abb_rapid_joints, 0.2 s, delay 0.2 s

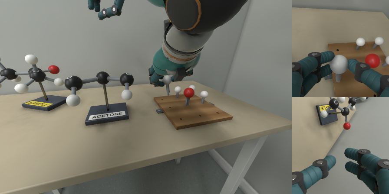R joints 109 33 -63 72 100 -55 -7, 586 153 1136, 25 71 -65, 23 61 76, 12, tips 0 -15 146, 12 14 147, -12 14 147. L joints 123 24 -108 111 -137 80 47, 519 -50 950, 83 -3 -56, 5 -99 13, 19, tips 0 18 145, 12 -17 146, -12 -18 146. Torso joints 454. Base. Head 2 24. Camera 198 3 1032, 91 3 -40, 4 -100 0
T_ROB_R: MoveAbsJ [109.4,33.0,-62.8,72.3,99.8,-54.8,-7.1], vmax, fine, tool0;
T_ROB_R: g_MoveTo 12.5;
T_ROB_R: Set_thumb [0.0,-15.2,145.6];
T_ROB_R: Set_index [11.5,14.3,146.7];
T_ROB_R: Set_middle [-11.5,14.4,146.6];
T_ROB_L: MoveAbsJ [123.0,24.3,-108.3,111.3,-137.4,79.7,46.9], vmax, fine, tool0;
T_ROB_L: g_MoveTo 18.6;
T_ROB_L: Set_thumb [0.0,18.1,145.0];
T_ROB_L: Set_index [11.5,-16.8,146.2];
T_ROB_L: Set_middle [-11.5,-18.3,146.4];
Set_torso [453.8];
Set_base [0.0,0.0,0.0];
Set_head [2.1,23.8];

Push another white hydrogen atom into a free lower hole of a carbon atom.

T_ROB_R: MoveAbsJ [109.4,33.1,-62.8,72.6,99.7,-54.8,-6.9], vmax, fine, tool0;
T_ROB_R: g_MoveTo 12.8;
T_ROB_R: Set_thumb [0.0,-15.5,145.6];
T_ROB_R: Set_index [11.5,14.7,146.8];
T_ROB_R: Set_middle [-11.5,14.3,146.6];
T_ROB_L: MoveAbsJ [122.2,55.3,-99.9,126.6,-113.0,52.9,28.9], vmax, fine, tool0;
T_ROB_L: g_MoveTo 3.6;
T_ROB_L: Set_thumb [0.0,-1.2,136.5];
T_ROB_L: Set_index [11.5,-2.3,140.7];
T_ROB_L: Set_middle [-11.5,-1.3,140.4];
